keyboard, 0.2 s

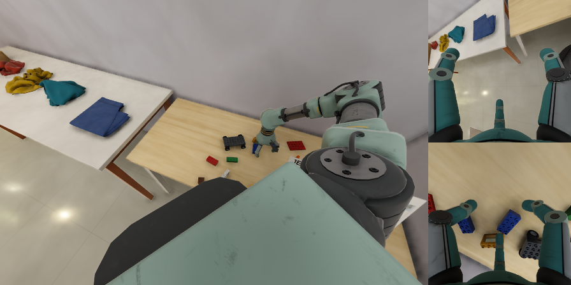R 277 699 444, 14 99 -4, -96 14 24, 88, tips 0 -53 147, 45 26 147, -45 26 147. L -565 261 -43, -5 66 75, 99 12 -4, 142, tips 0 82 147, 71 -41 147, -71 -41 147. Base. Head -32 55. Camera 757, 0 82 57, 100 0 0

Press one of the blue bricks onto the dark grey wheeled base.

R> a4 r7 w2 e5 x23 thumb 0 9 0 index -7 -4 0 middle 7 -4 0
